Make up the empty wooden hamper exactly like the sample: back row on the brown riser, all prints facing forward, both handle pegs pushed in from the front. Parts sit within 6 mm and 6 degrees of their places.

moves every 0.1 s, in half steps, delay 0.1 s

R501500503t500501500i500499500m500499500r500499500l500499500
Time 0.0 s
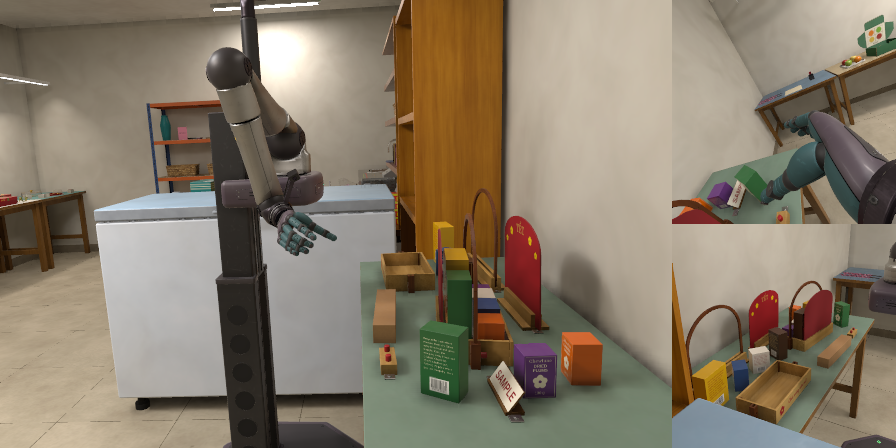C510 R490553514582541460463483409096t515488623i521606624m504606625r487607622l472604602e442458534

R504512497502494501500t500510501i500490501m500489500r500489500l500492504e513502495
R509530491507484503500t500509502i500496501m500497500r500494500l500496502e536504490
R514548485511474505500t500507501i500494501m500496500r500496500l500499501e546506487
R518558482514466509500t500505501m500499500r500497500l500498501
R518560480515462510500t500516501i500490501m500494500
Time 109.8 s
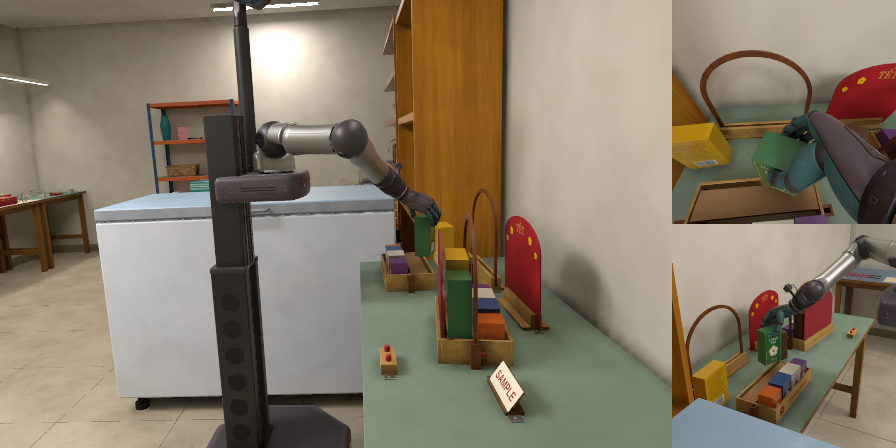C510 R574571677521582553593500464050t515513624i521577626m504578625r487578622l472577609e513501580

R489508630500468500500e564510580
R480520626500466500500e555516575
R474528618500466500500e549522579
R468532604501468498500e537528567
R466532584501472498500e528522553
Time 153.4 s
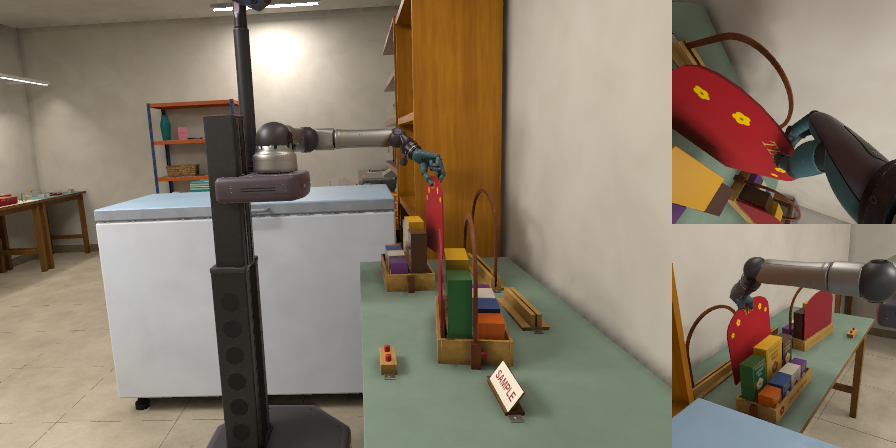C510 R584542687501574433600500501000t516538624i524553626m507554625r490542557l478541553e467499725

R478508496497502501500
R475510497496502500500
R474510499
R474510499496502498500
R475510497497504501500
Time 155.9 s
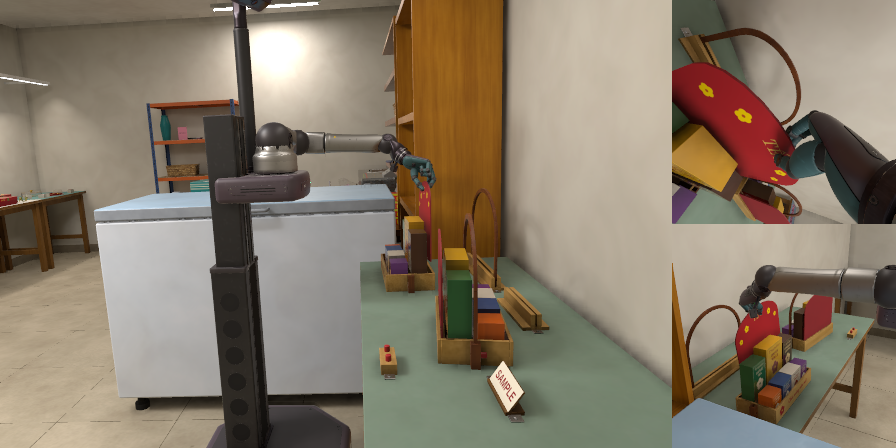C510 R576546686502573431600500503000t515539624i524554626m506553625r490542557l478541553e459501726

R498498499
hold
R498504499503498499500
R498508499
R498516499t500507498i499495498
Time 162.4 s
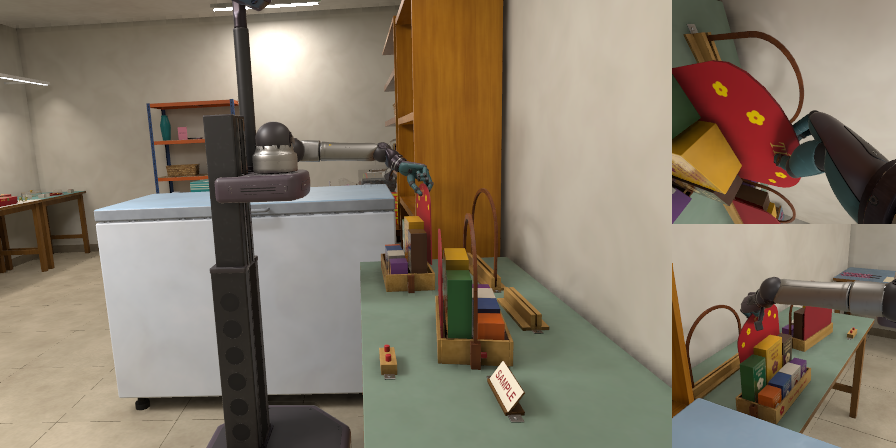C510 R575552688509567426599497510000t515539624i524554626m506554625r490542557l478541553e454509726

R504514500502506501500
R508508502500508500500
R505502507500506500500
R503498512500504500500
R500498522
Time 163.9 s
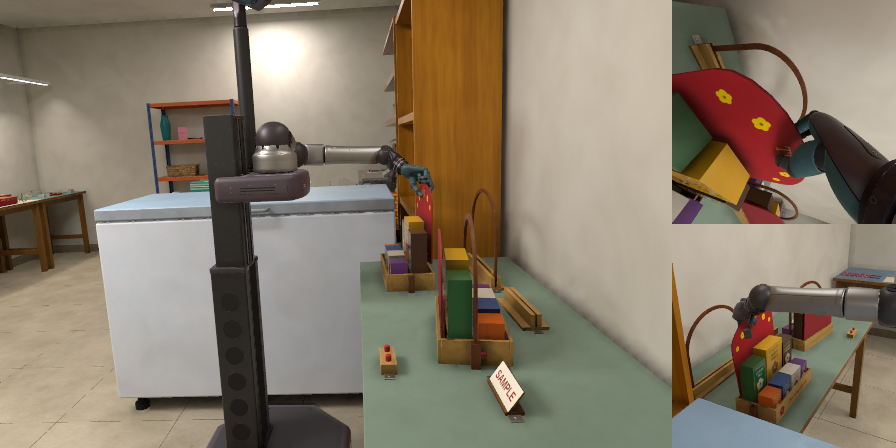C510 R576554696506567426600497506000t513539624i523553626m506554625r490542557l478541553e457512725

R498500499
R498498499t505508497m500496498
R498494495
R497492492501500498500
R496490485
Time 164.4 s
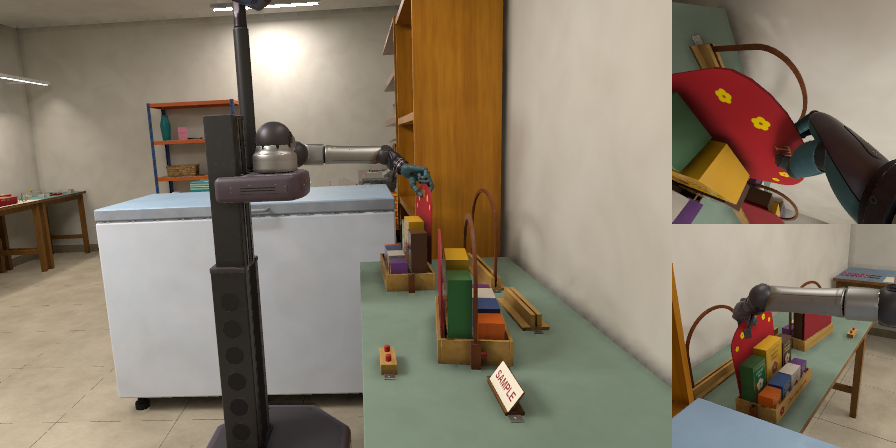C510 R576553696506567426600497506000t515539624i523553626m507554625r490542557l478541553e457512725

R496488480499502497500e498508499
R495486478499504497500
R495488478497504496500
R495490478497504496500
R495492478
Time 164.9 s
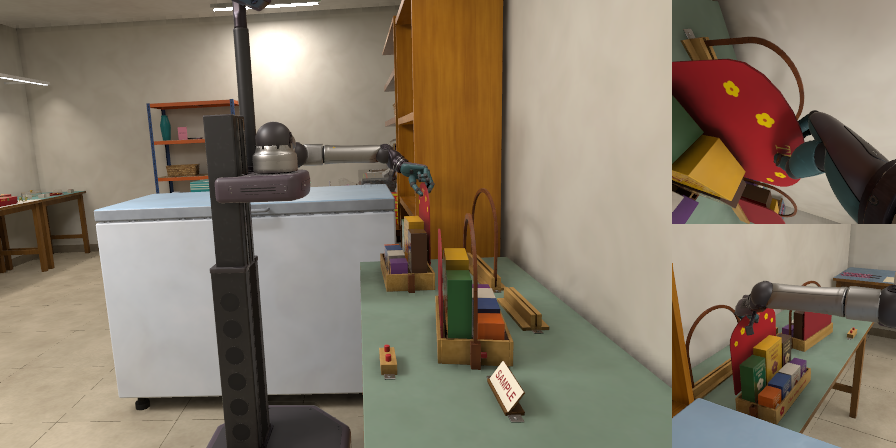C510 R576551692506566426600495504000t516539624i524554626m507554625r490542557l478541553e456513725

R495494482499502497500
R496494485499502497500
hold
hold
hold
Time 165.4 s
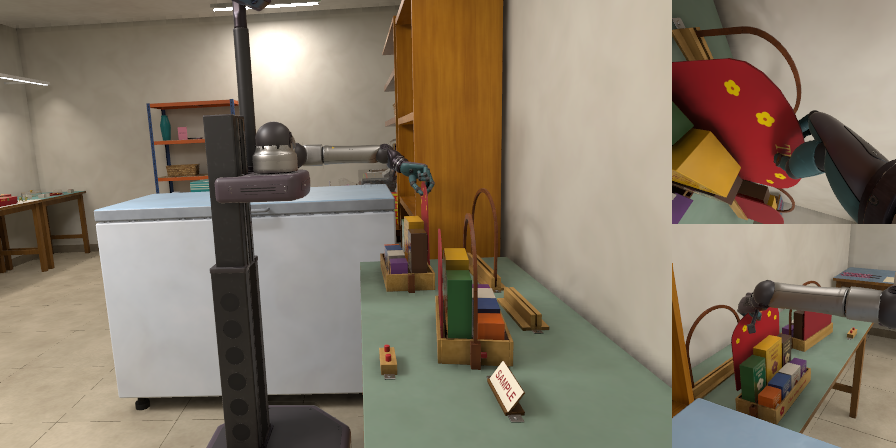C510 R576550689506566425600493502000t516539624i524554626m507554625r490542557l478541553e456513725

hold
hold
R496498498498498499500
R496498500496496500500
R494498499496494500500
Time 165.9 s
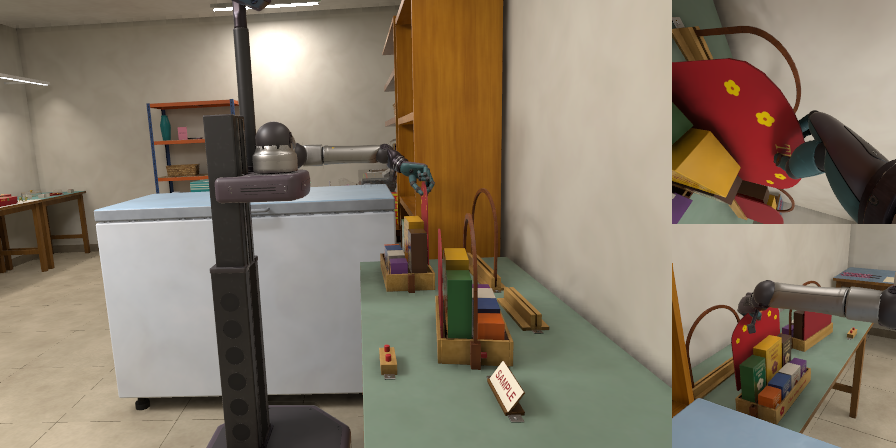C510 R576550689507565424600493503000t516539624i524554626m507554625r490542557l478541553e456514725

R494498499496492500500
R494498499494492499500
R494498499493494501500
R496498500493494501500
R496496498494494499500t501508498
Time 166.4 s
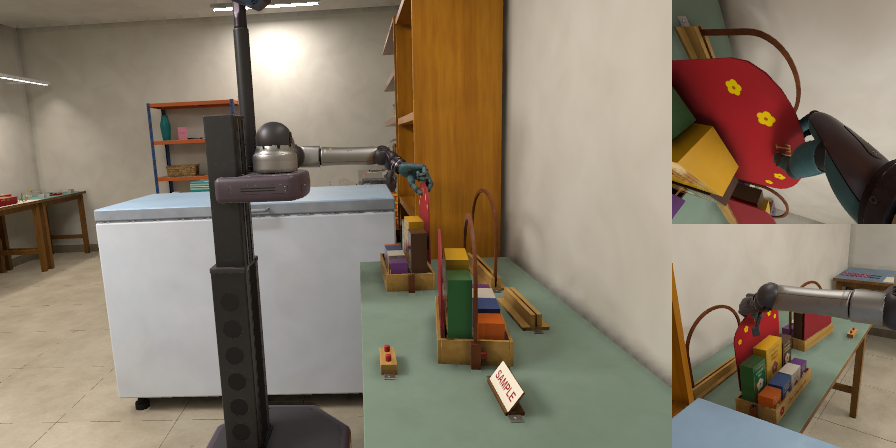C510 R575550690511561422599494509000t516539624i524554626m507554625r490542557l478541553e453515725

R496496498
hold
hold
hold
hold
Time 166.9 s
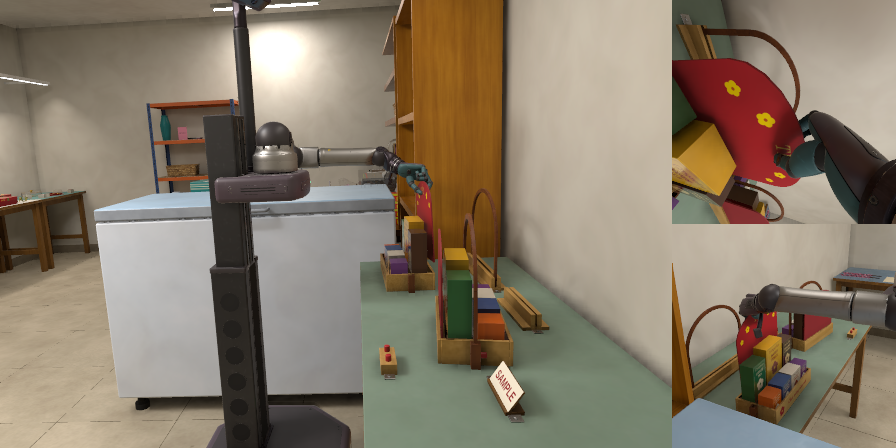C510 R575550690513559421599494511000t516539624i524554626m507554625r490542557l478541553e452515725

R496498498
R496498498499500502500
R495498497497500501500
R495498497
R494498499
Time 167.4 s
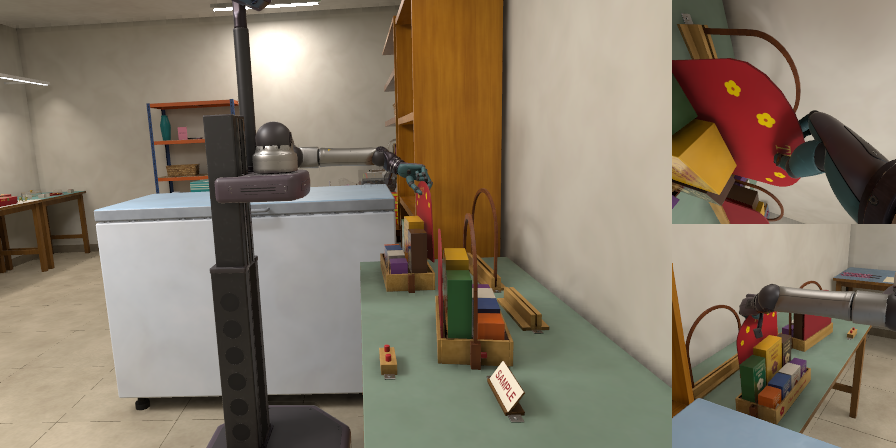C510 R574550690512559420599494511000t516539624i524554626m507554625r490542557l478541553e452515725

R494498499498502499500
R496502498
R496508498
R499516497
R499522497
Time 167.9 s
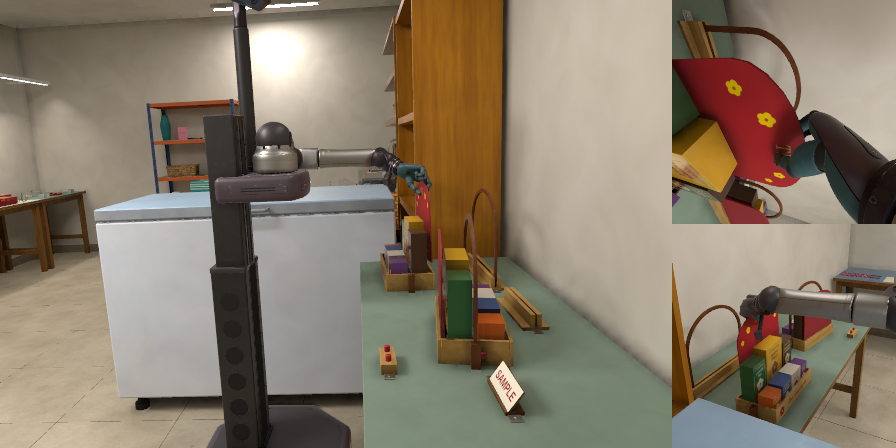C510 R574551690512558419599494510000t516539624i524554626m507554625r490542557l478541553e452517725

R501522498
R503518499e507520495
R505512498500504500500
R507506499500508500500
R505500507
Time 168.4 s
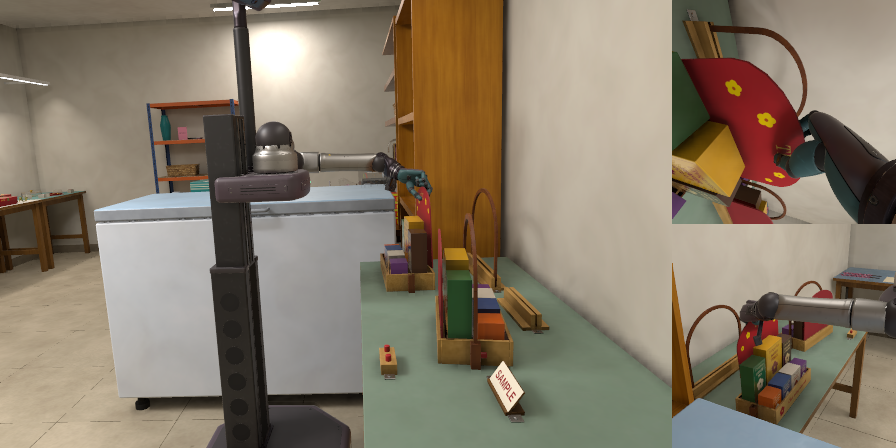C510 R575556690511558419599494509000t516539624i524554626m507554625r490542557l478541553e454520724

R504498515500504500500
R499498524
R499498530t500508498
R499498535
R500498531500498500500
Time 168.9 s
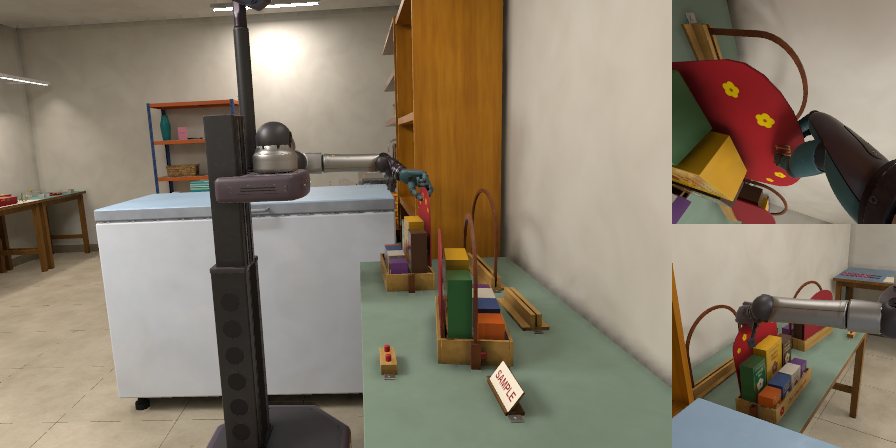C510 R576556695508558419600494506000t515539625i524554626m507554625r490542557l478541553e456520723

R499498520
R498498508
hold
hold
hold
R499498497503498499500
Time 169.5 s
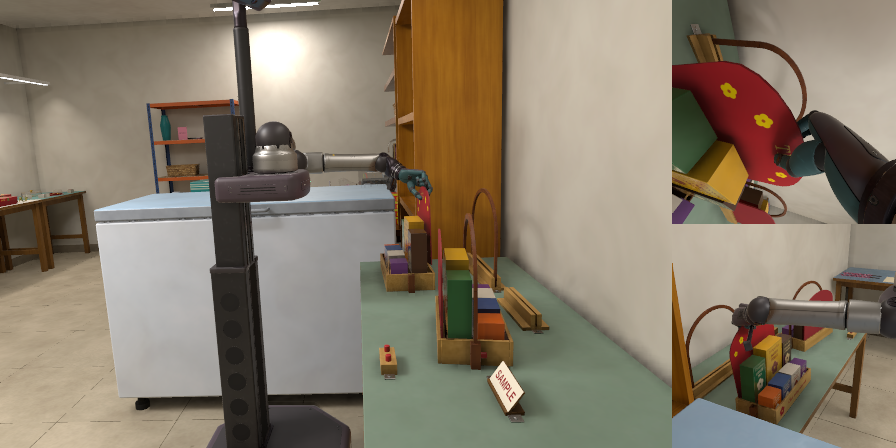C510 R576556698509558419600495507000t515539625i524554626m507554625r490542557l478541553e456520723

R501502494504496500500
R503504490506494501500
R502504487505492503500
R502504487506494501500
R500504487506496501500
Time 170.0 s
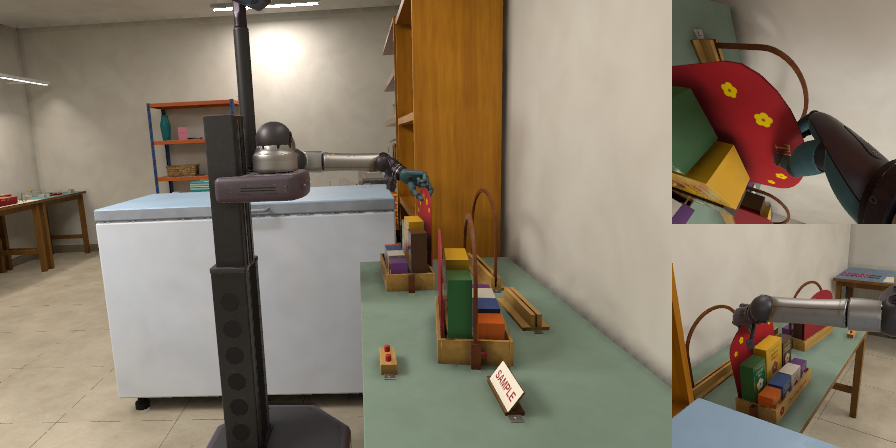C510 R577557697512561422599495511000t515539625i524554626m507554625r490542557l478541553e455518724

R500504487506498501500
R499504484506498501500
R498504486e500500500
R498504486504498500500e500502500
R498502486504500500500
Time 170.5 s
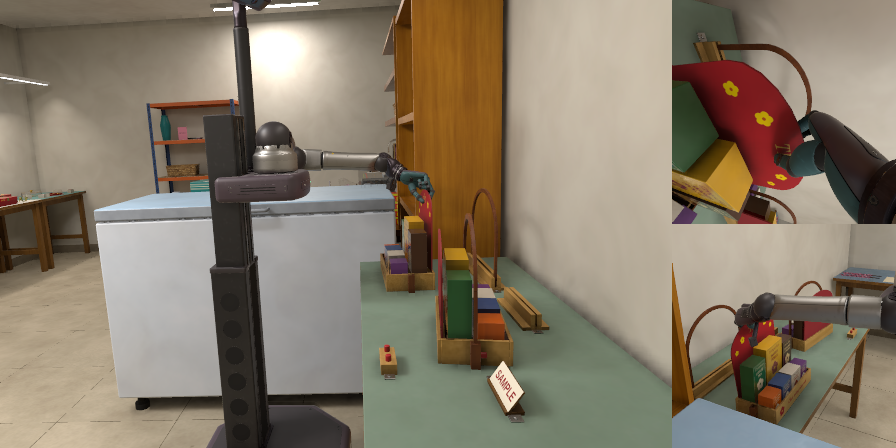C510 R577559694513564424599495512000t515539625i524554626m507554625r490542557l478541553e455517724

R498504486506500501500
R498504486506500501500
R495506487504500500500
R495506487505500498500
R494506488504502500500
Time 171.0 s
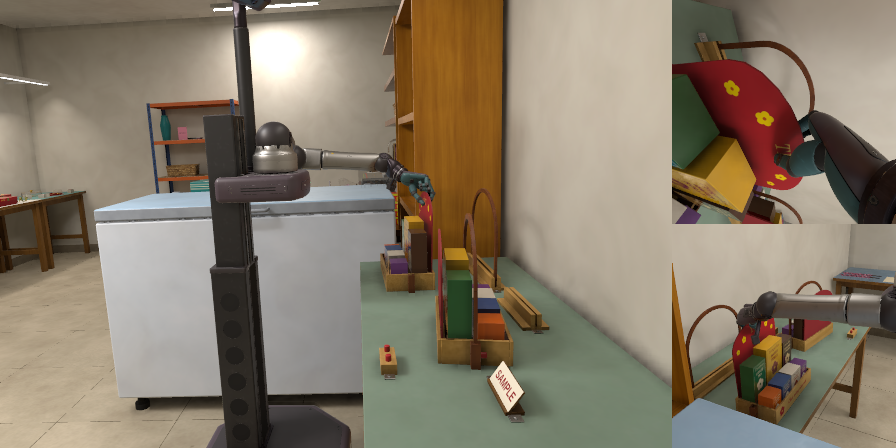C510 R577560692513567427599495512000t515539625i524554626m507554625r490542557l478541553e455515725

R496506489504502500500
R496508489
R494508490503502499500
R493508492503502499500
R494510495
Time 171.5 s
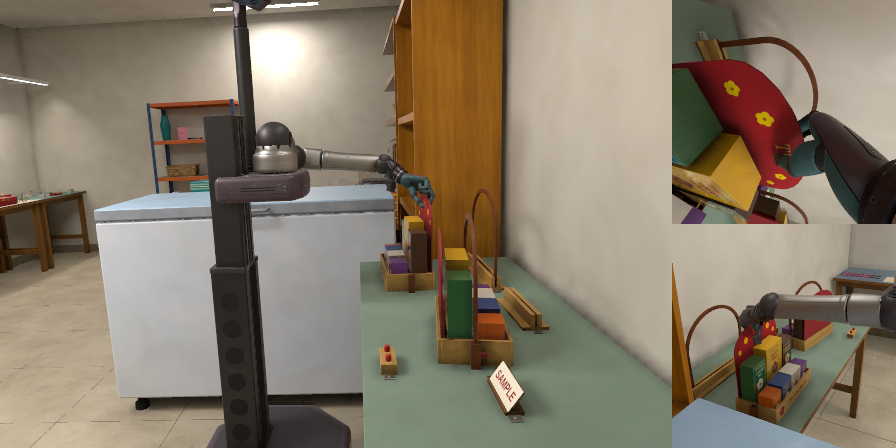C510 R576563690511569429599494510000t515539625i524554626m507554625r490542557l478541553e455515725

R495512496
R497512496500502500500
R496510498
R496510498
R496510498
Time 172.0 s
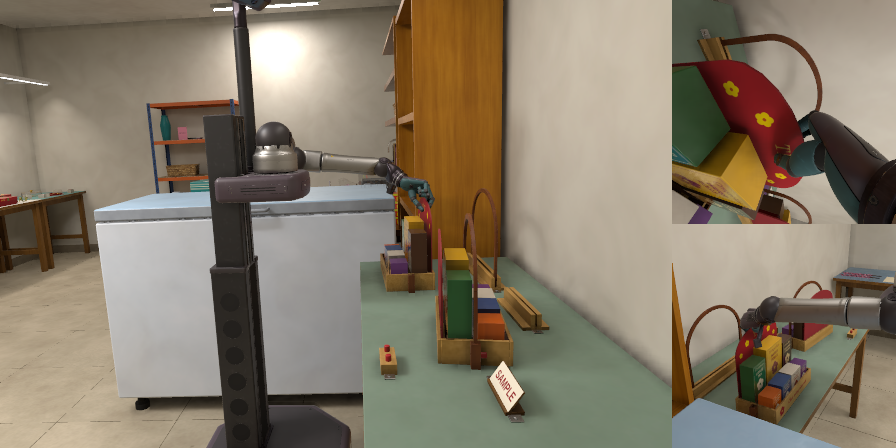C510 R576566689511569429599494509000t515539625i524554626m507554625r490542557l478541553e455517724

R496512498
R496512498t501508497i500496499
R496510498
hold
hold
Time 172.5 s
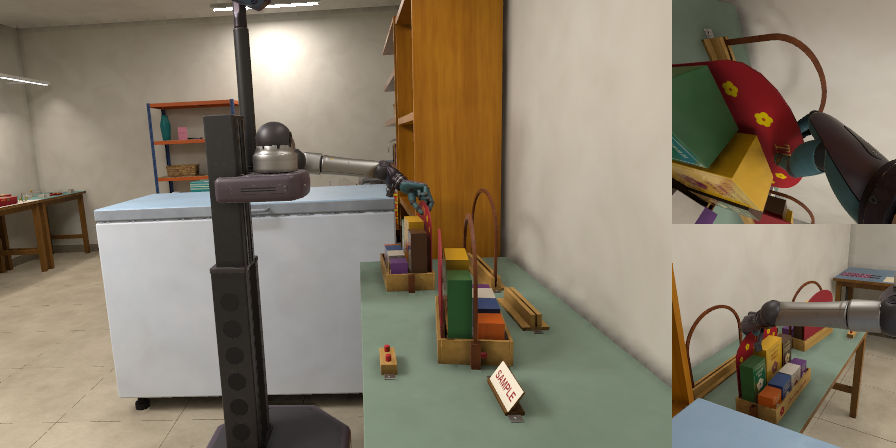C510 R575568689511569429599494509000t516539624i525554626m507554625r490542557l478541553e455519724

hold
R499498497500502500500t500506498i499497499m499497499
Rt500502500i500499500m500499500
Rt500499500i500501500m500501500
Rt500497500i500503500m500503500
Rt500495500i501508501m500505500
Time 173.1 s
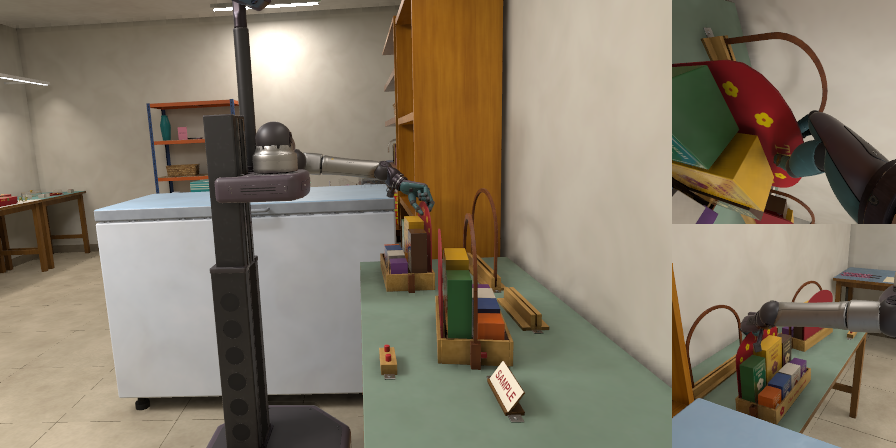C510 R575568689510569429599494509002t516537625i525555626m507555626r490542557l478541553e455519724

Rt500492500i500510500m500508500r500498503l500500502
Rt500495500i499506499m500506500r500497504
Ri499501499r500499507l500498505
Rt499500500r500500505
Rl501499504
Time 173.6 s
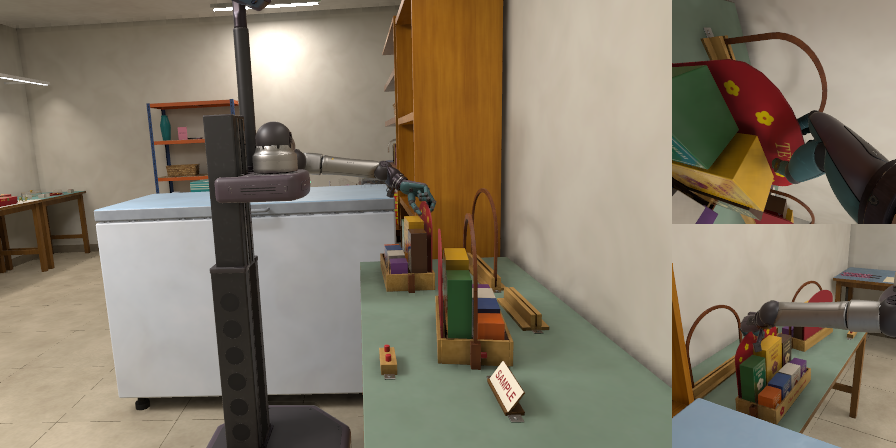C510 R575568689510569429599494509017t516531625i524563626m507563626r490540563l478540556e455519724

Rr500500502
hold
hold
R496464498e494486504
R498430499503500499500e496460509
R505410498511500501500e507430512
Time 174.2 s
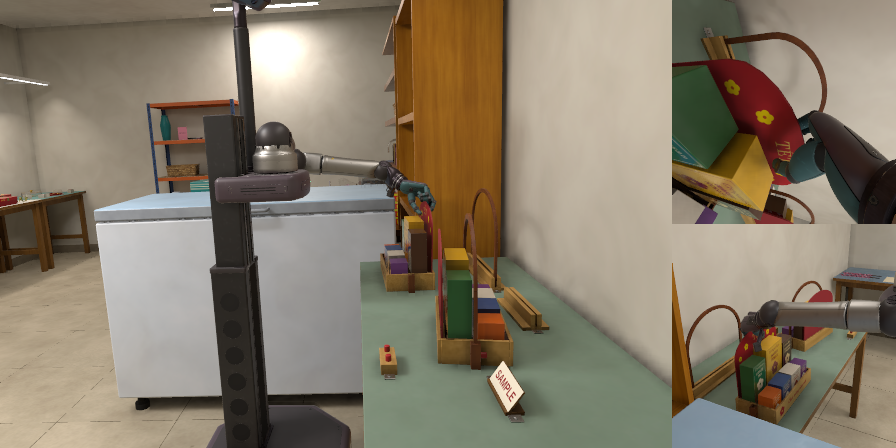C510 R575565689510569429599494509017t515531625i524562626m507563626r490540566l479539559e455516725

R512416497519500502500e519416511
R512442494517500502500e519432507
R506472496
hold
hold
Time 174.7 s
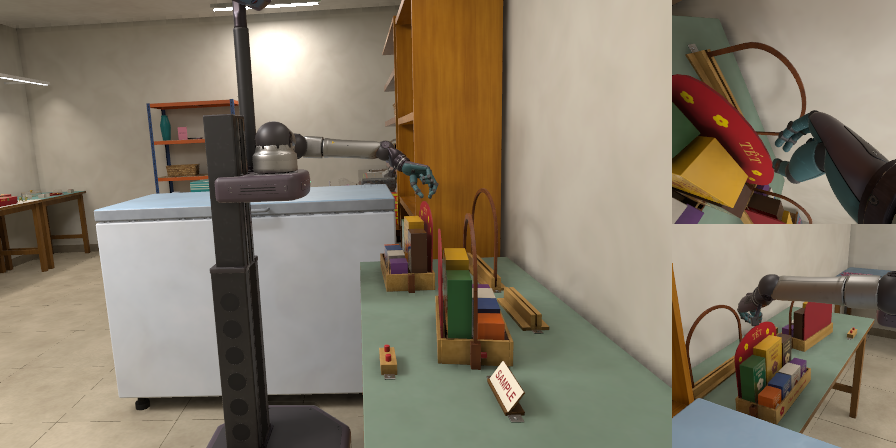C510 R577552690510576436599494508017t515531625i524562626m507563626r490540566l479539559e457504726

Rt501501500i499501500
Rt515507499i500509501m500505501r500500501
Rt539523491i503539498m500527505r499500517l500498505
Rt548540476i503564485m499558499r496526548l497507529
Rt534552462i502566472m498570485r492578546l487540544
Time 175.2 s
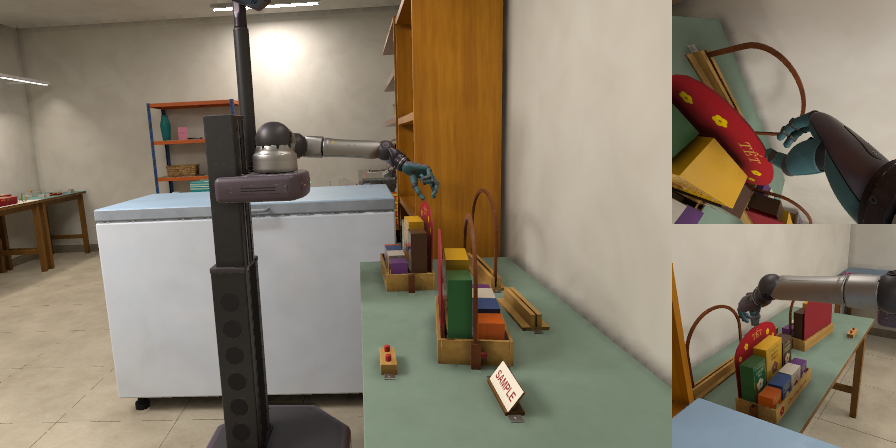C510 R577552689510576435600494508033t550548619i527600625m507592631r489541588l480538569e457504726

Rt505556455i500538477m498556477r493598515l479576524
Rt488545464i499516486m498528482r496577484l481571500
Rt490517486i500506493m499514488r500528485l494540487
Rt496503498i499496503m500502497r501504496l500514490
Rt502497502i498472513m500483509r501489507l502503497
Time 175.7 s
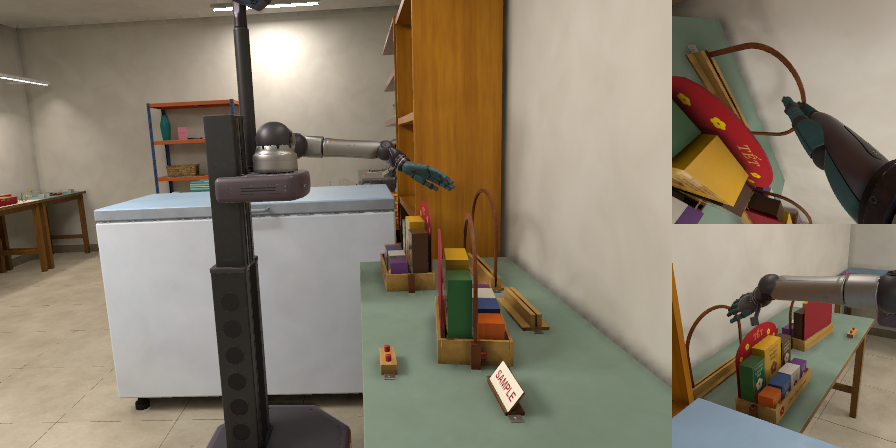C510 R578552690510576436599494508027t558603575i526640600m504649606r483638604l459617591e457504726

Rt503496503i497453510m500455513r502469511l504486506
Rt505495504i498452498m500448503r503451505l507464508
Rt505495503i499469493m500458494r503454496l507459500
Rt503497502r502474493l505469493
Ri500495499m500491497l502484494
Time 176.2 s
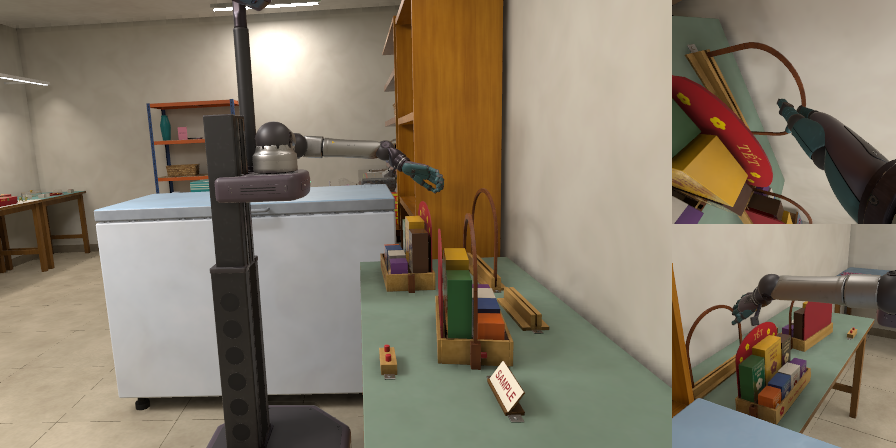C510 R577552690510576436599494508000t564597579i523582606m504587612r487582608l468575593e457504726

Ri500498499r500496498
R501496498503500499500r500498498
R517488497514500494500
R535482497527498486500
R540482495533498478500
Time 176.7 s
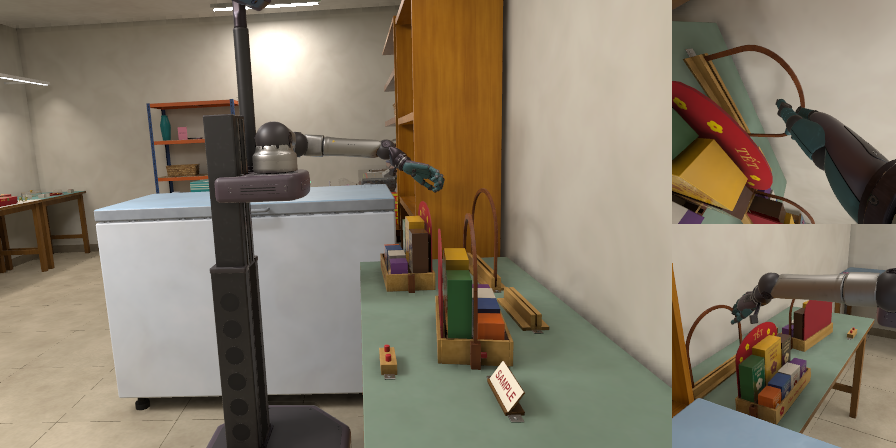C510 R581551690513580441599490508000t564596580i523580605m504584611r487579606l468568591e459500726

R538488496531496473500
R531492495531496468500e510472498
R531496495531496468500
R528498493527496475500
R523500489520496481500
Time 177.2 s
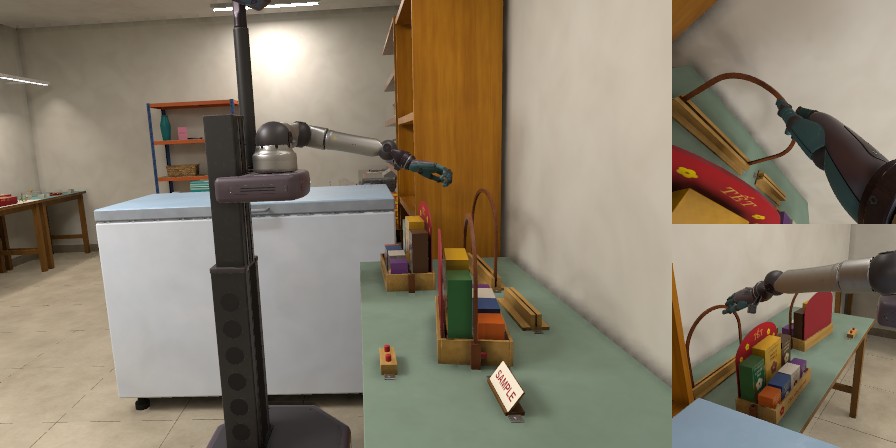C510 R590550690532587462594467506000t564596580i523580605m504584611r487579606l468568591e464489725

R518504482516500485500
R519500489518498486500e592334424
R530494497523492484500
R546488506533484482500
R561488507538480485500
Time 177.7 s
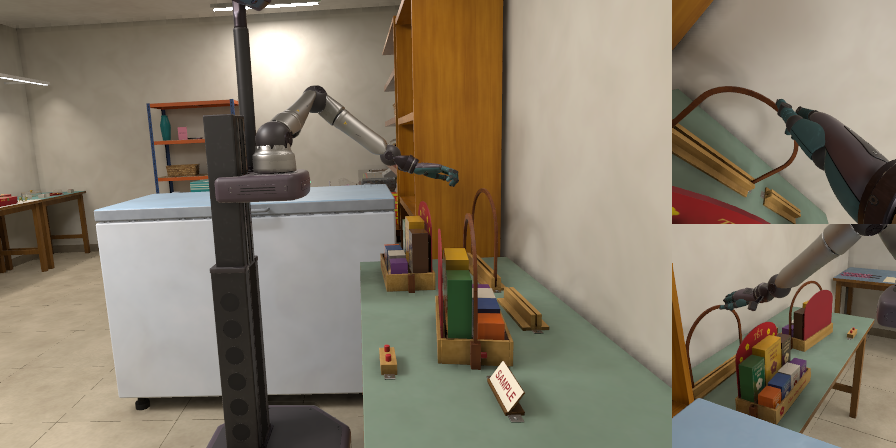C510 R597550689544587478590456503000t564596580i523580605m504584611r487579606l468568591e486456707

R569490504539478492500
R572492502536478504500
R570494498531480515500
R562496496522486528500
R554496495513490537500
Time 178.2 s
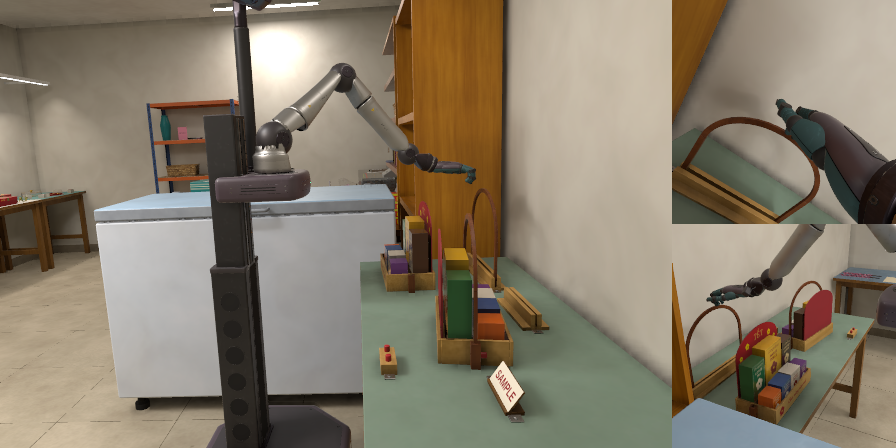C510 R613549691540591507591459505000t564596580i523580605m504584611r487579606l468568591e508447679

R546496496509492542500
R544494497506494543500
R544496497503496544500
R544496497503496544500
R541496498505498540500
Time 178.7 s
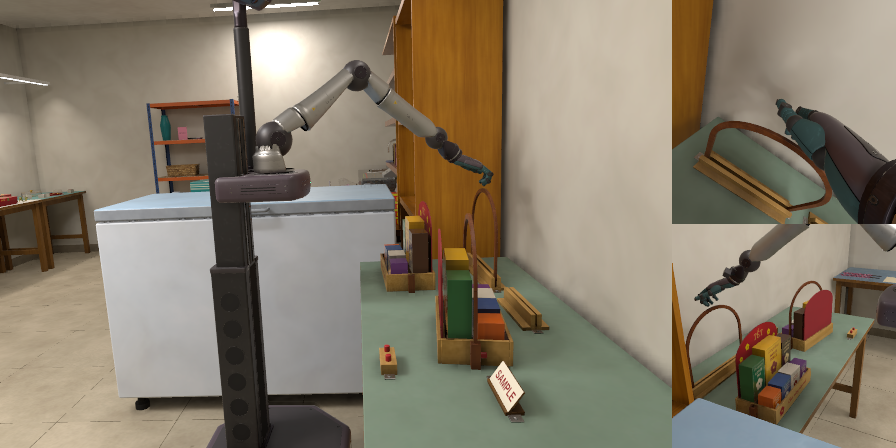C510 R623548691507599512599491508000t564596580i523580605m504584611r487579606l468568591e519451663

R537496498506500534500
R521496497503500521500
hold
hold
hold
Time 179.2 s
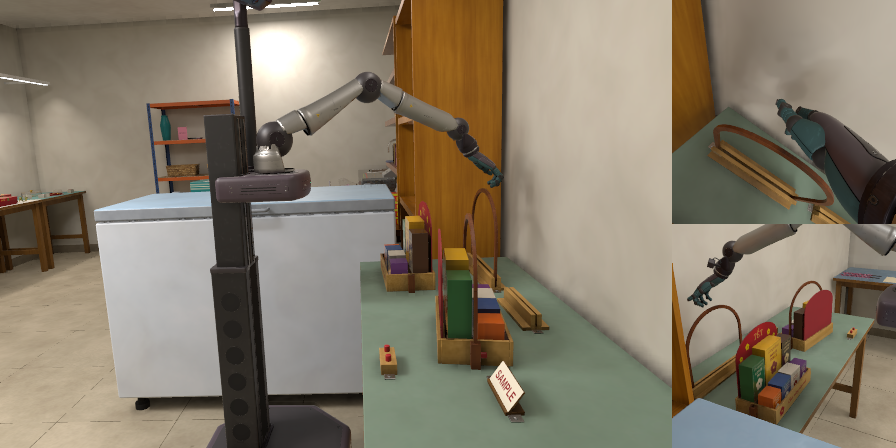C510 R627548691492599514599507509000t564596580i523580605m504584611r487579606l468568591e525459660

hold
R498500499
hold
hold
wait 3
R495532497
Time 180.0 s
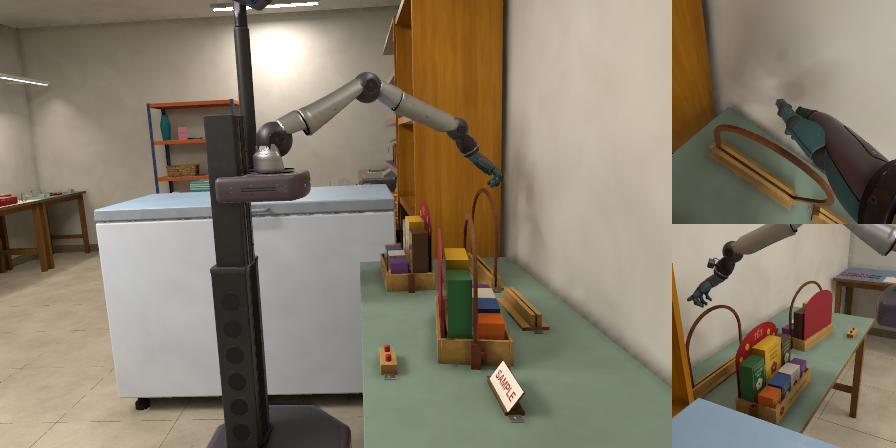C510 R627548691492599514599507509000t564596580i523580605m504584611r487579606l468568591e525459660

R492564498
R481584498
R476572499
R477544498
R486518498
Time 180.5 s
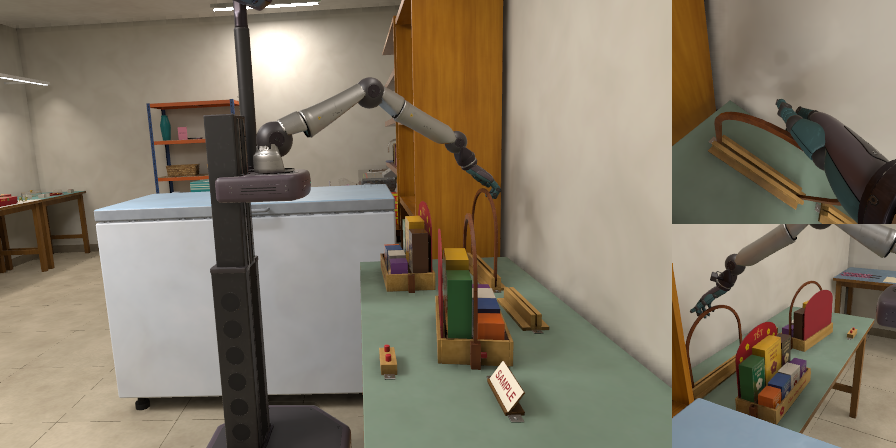C510 R624562691492599514599507509000t564596580i523580605m504584611r487579606l468568591e527464661

hold
Ri499487493m500486492r501486492l501490493
hold
Ri499488492m500487492r500487492l501491493
Ri500490491m500489490r500489490l501492492
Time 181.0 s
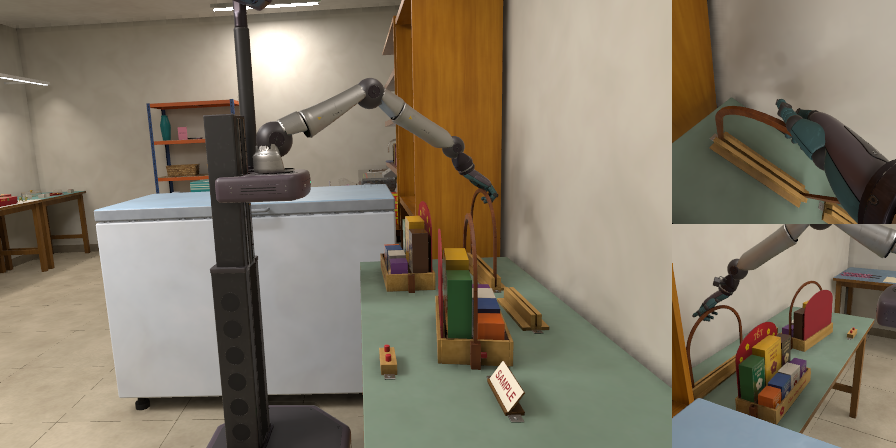C510 R624563691492599514599507509000t564596580i522568598m504571604r488566598l469559585e527464661

Ri500491490m500490490r500491490l501493492
Ri500492490m501491489r500492489l501494491
Ri500494490m501493489r500494489l501495491
Ri500494490m500493489r501494489l500496491
Ri500494489m500493488r500494489l500501502
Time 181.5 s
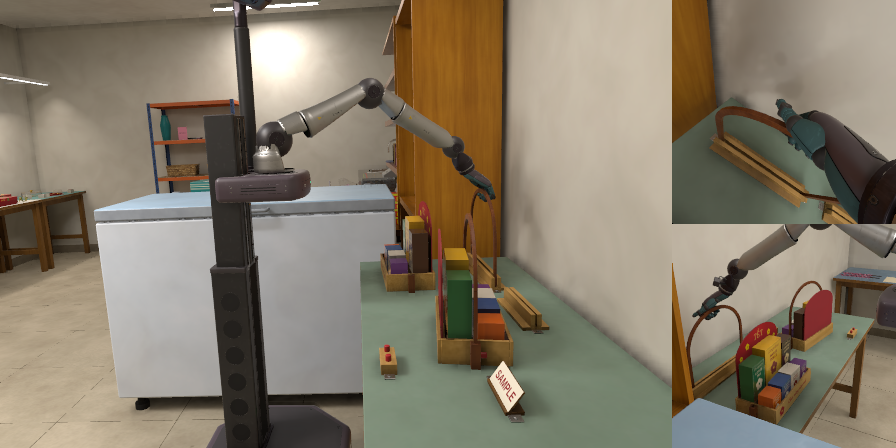C510 R624563691492599514599507509000t564596580i522556583m505557587r488553582l471549572e527464661

Ri500494489m500493488r500494488
Ri500501501m500494488r500495488
Ri500500501m500500501r500500501l500500499
Ri500501500m500500501r500500501l500500499
Rt499500500i500500499m500500501r500500501
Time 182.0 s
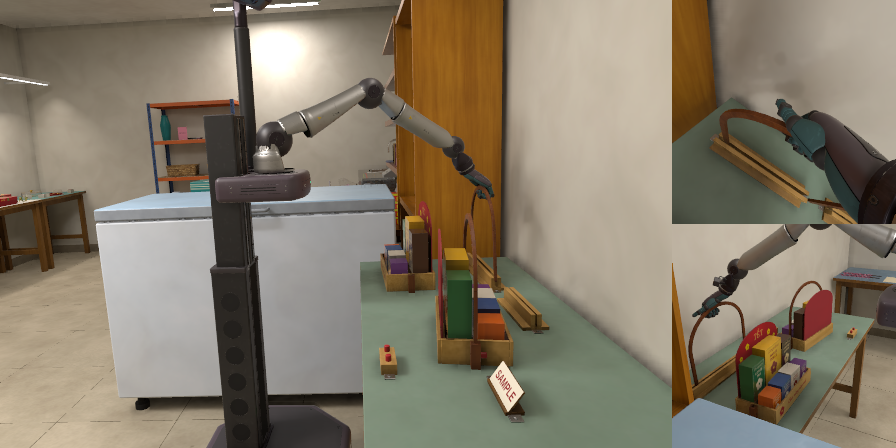C510 R624563691492599514599507509000t564596579i522552577m505549575r488546570l471550574e527464661

Rt496502500m500501500r500500501l500500499
Ri500500499m500500499r500500499
hold
Rt499500500
hold
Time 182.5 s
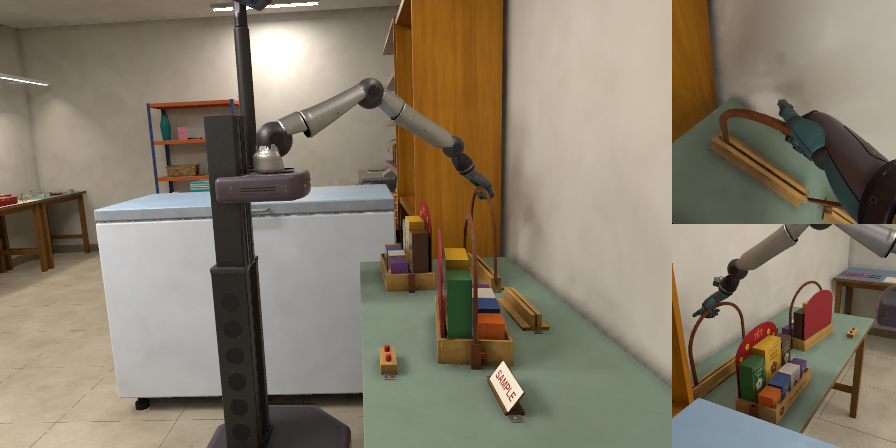C510 R624563691492599514599507509000t561598579i522551576m505550575r488546569l471550573e527464661

Rt503498500
R498496499t504498501
R498488499
R496478498
R496460498
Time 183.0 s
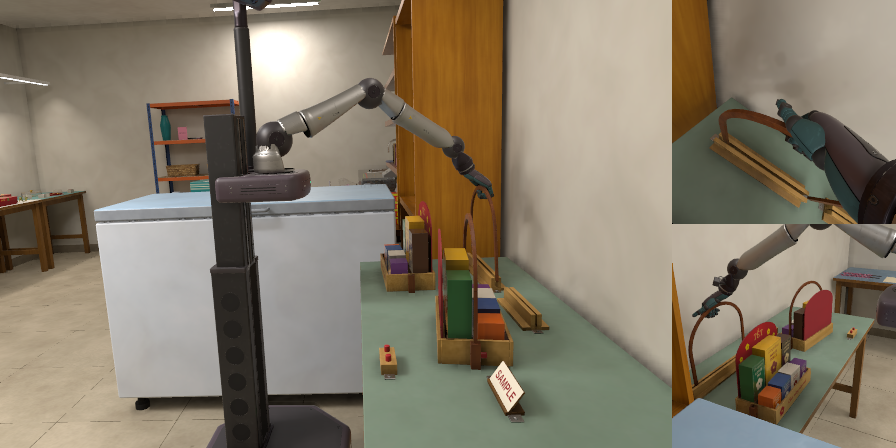C510 R624562692492599514599507509000t565596580i522551575m505549574r488546569l471550573e527463661

R495446497
R489430499
R481420498
R470406499
R458398500
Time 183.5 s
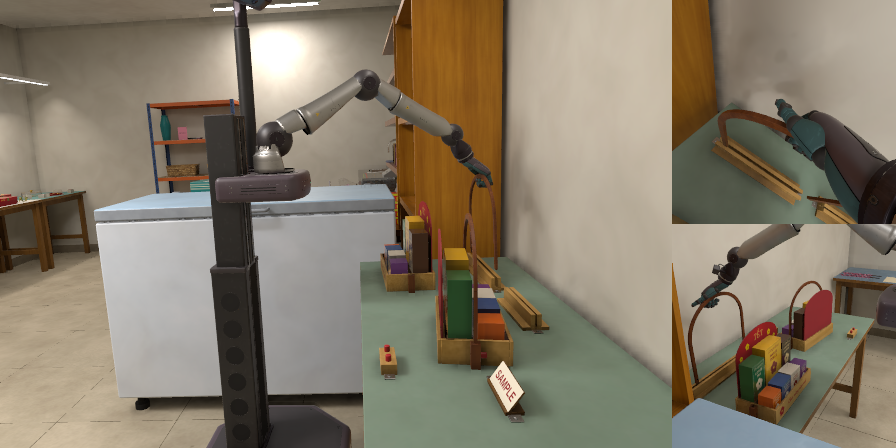C510 R622549692492599514599507508000t565596580i522551575m505549574r488546569l471550573e521452660

R444396502
R431398500
R416404500
R404410501
R394418503500498500500
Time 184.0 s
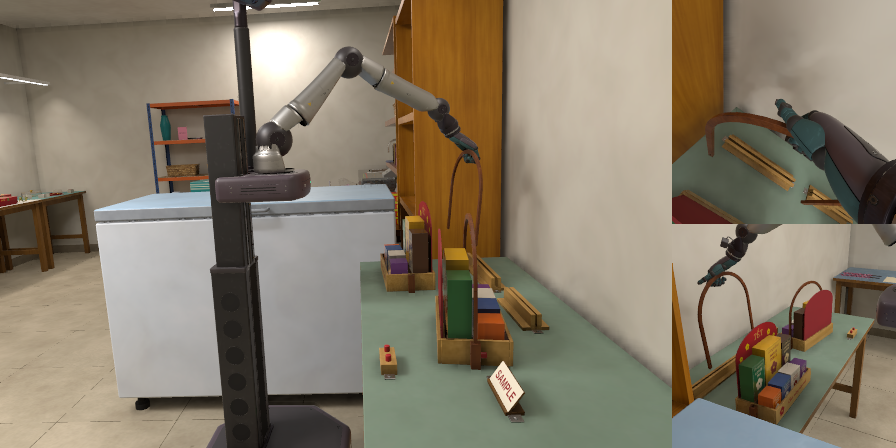C510 R607526692492599514599507508000t565596580i522551575m505549574r488546569l471550573e505433659

R389424504
R386428503
R384432502
R381438503
R379446502
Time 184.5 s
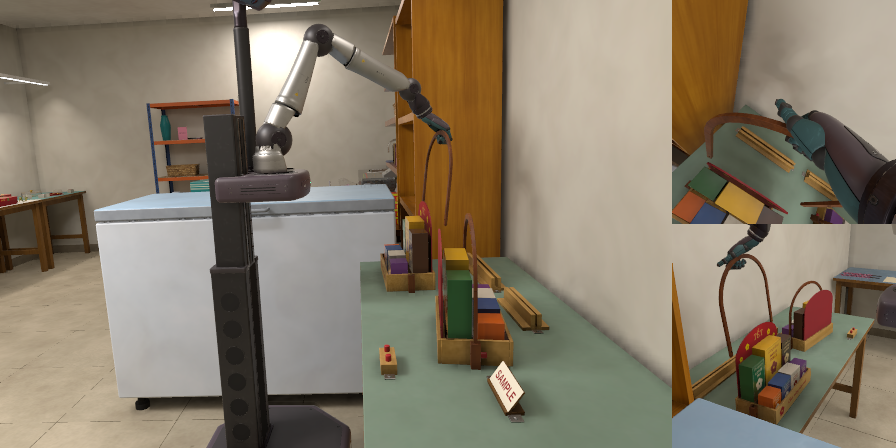C510 R582510693493599515599506509000t565596580i522551575m505549574r488546569l471550573e480417655

R378458504
R378474504
R387496504
R399518502500498500500
R417542502
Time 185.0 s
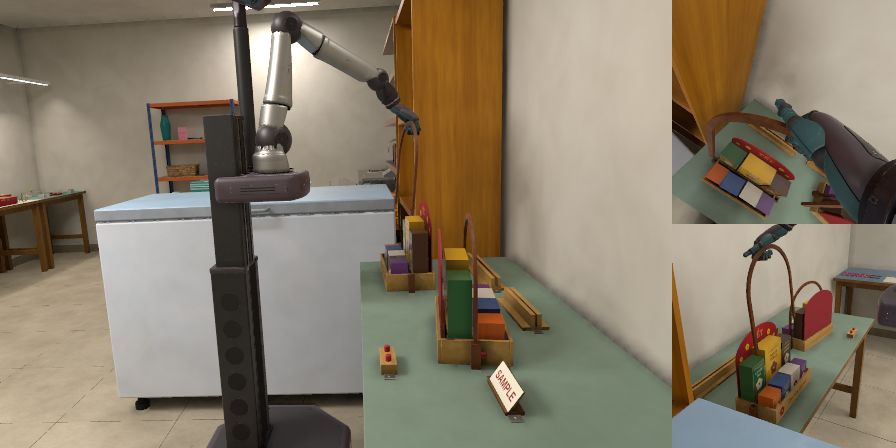C510 R556504694493599515599506509000t565596580i522551575m505549574r488546569l471550573e460411647

R435562502
R457582502
R478598500
R498608499
R514612498
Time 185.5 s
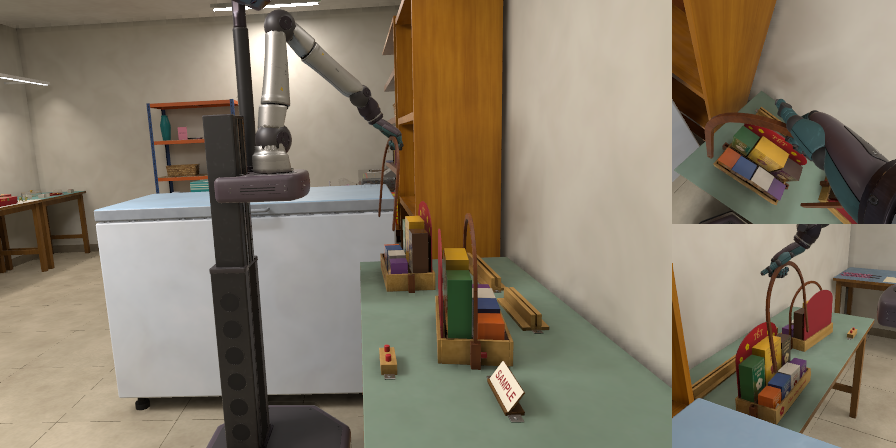C510 R545521695493599514599506510000t565596580i522551575m505549574r488546569l471550573e463412652

R524602496498500499500
R524590496
R522572495
R518558495
R513540495
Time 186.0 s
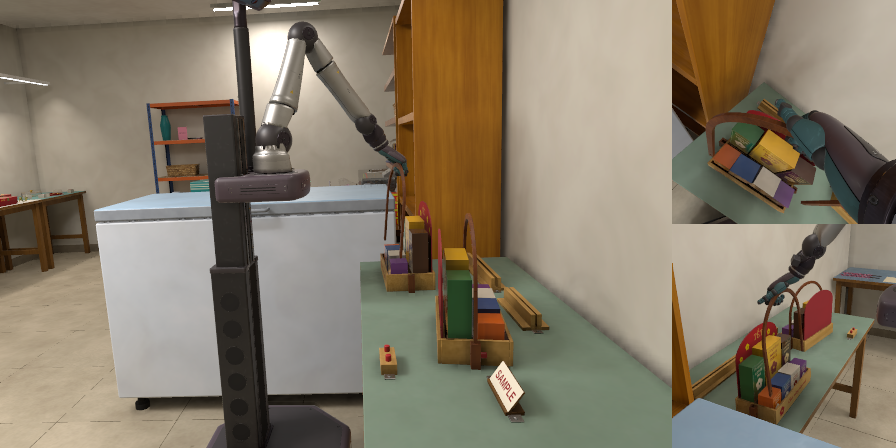C510 R550542695492599513599506510000t565596580i522551575m505549574r488546569l471550573e479419665

R508526497
R504514497
hold
hold
hold
